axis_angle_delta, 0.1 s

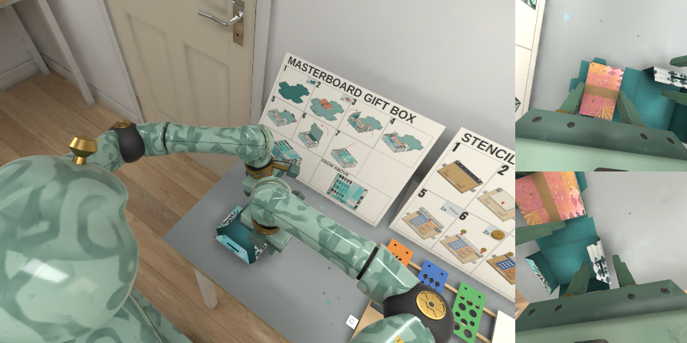R 447 -58 32, 1 0 -100, -2 -100 0, 42. L 557 -6 18, 0 -35 -94, -100 0 0, 57. Base. Camera 176 -185 748, 49 30 -82, 59 -81 6

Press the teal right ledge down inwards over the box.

right position: 0.1 0.0 -0.1; rotation: 0.11 0.99 -0.09 0.2
left position: 0.0 0.0 -0.9; rotation: 0.91 0.39 -0.11 0.3; gripper: 4.5
base: 0.0 0.0 0.0
